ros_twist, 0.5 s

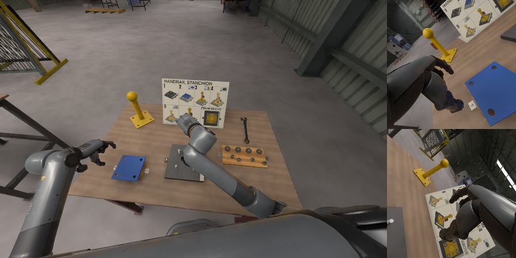R 533 -35 1049, 51 -13 -85, 77 53 37, 47, tips 17 3 123, 28 90 124, 6 44 75, -13 40 67. L 487 357 967, 11 -8 -99, -94 31 -13, 47, tips 17 -4 123, 28 -90 124, 6 -44 75, -13 -40 67. Base. Camera 127 -11 1524, 63 -9 -77, -14 -99 0

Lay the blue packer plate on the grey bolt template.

right_twist: {linear: {x: -0.073, y: 0.224, z: -0.111}, angular: {x: 0.61, y: 0.68, z: -0.73}}
right_gripper: {position: 0.047}
right_thumb: {thumb_x: 0.000, thumb_y: 0.000, thumb_z: 0.000}
right_index: {index_x: 0.000, index_y: 0.000, index_z: 0.000}
right_middle: {middle_x: 0.000, middle_y: 0.000, middle_z: 0.000}
right_ring: {ring_x: 0.000, ring_y: 0.000, ring_z: 0.000}
left_twist: {linear: {x: -0.035, y: 0.028, z: -0.063}, angular: {x: -0.52, y: 0.42, z: 0.27}}
left_gripper: {position: 0.047}
left_thumb: {thumb_x: 0.000, thumb_y: 0.000, thumb_z: 0.000}
left_index: {index_x: 0.000, index_y: 0.000, index_z: 0.000}
left_middle: {middle_x: 0.000, middle_y: 0.000, middle_z: 0.000}
left_ring: {ring_x: 0.000, ring_y: 0.000, ring_z: 0.000}
cmd_vel: {linear: {x: 0.000, y: 0.000}, angular: {z: 0.000}}
